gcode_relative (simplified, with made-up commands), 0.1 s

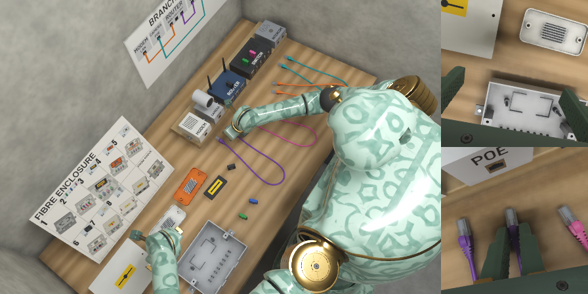R 536 -113 16, 42 -6 -90, -14 -99 0, 12. L 417 385 157, 27 0 -96, 0 -100 0, 110. Base. Camera 40 399 1303, 34 -30 -89, -81 -58 -11

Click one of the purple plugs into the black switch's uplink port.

T1 G91 G1 X0.0 Y-1.4 Z4.7 A-0.1 B0.0 C0.3 S0.0
